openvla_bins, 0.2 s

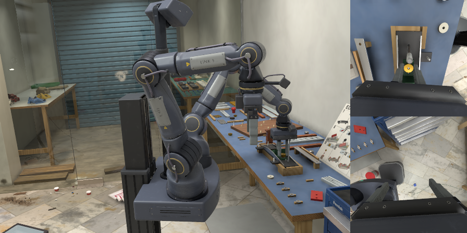R 219 49 944, 6 97 24, -15 25 -96, 110. L 508 172 1562, 6 97 24, -100 7 -2, 25. Base. Camera 1499, -6 -97 -24

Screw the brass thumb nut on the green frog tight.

128 128 128 128 128 128 255 128 128 128 134 210 147 44 128 128 128
